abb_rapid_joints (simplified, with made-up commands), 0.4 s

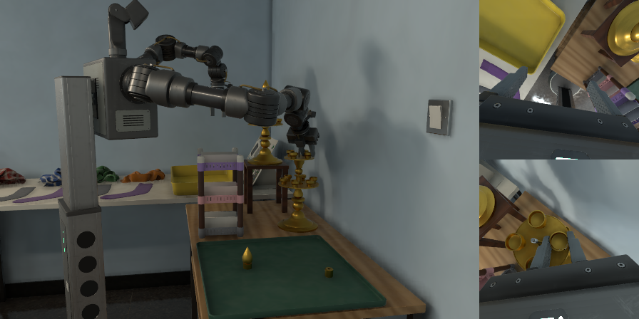R joints 72 49 -68 86 -57 -13 86, 690 -318 309, 56 32 -76, 50 -87 0, 30. L joints 124 22 -125 84 -72 33 148, 587 243 438, 0 0 -100, 0 -100 0, 110. Torso joints 846. Base. Camera -355 -1553 545, 50 85 -16, 86 -51 0
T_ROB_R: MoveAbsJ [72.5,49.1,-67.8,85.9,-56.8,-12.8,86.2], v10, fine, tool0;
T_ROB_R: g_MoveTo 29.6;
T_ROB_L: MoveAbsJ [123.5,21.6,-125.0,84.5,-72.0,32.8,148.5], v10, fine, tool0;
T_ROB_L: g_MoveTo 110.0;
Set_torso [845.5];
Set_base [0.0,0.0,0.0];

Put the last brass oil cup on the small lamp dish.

T_ROB_R: MoveAbsJ [72.5,49.0,-67.8,85.8,-56.8,-12.7,86.1], v10, fine, tool0;
T_ROB_R: g_MoveTo 44.1;
